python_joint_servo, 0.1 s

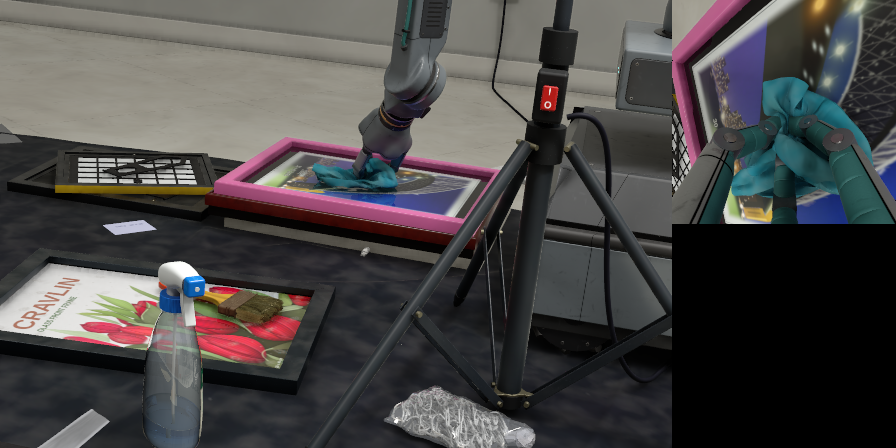R joints 12 83 96 -146 43 -13, 577 -220 93, 35 -51 -78, -45 64 -62, 2, tips 0 -7 148, 8 6 149, -8 6 149. Torso joints 22. Camera 208 1653 626, 21 -93 -32, -97 -24 8
arm.servo_j([0.210, 1.445, 1.672, -2.553, 0.756, -0.233])
arm.gripper.move(0.002)
arm.move_thumb(0.000, -0.007, 0.148)
arm.move_index(0.008, 0.006, 0.149)
arm.move_middle(-0.008, 0.006, 0.149)
torso.move(0.022)

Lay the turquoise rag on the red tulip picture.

arm.servo_j([0.215, 1.466, 1.522, -2.391, 0.658, -0.375])
arm.gripper.move(0.039)
arm.move_thumb(0.000, 0.021, 0.128)
arm.move_index(-0.026, -0.015, 0.118)
arm.move_middle(0.027, -0.016, 0.118)
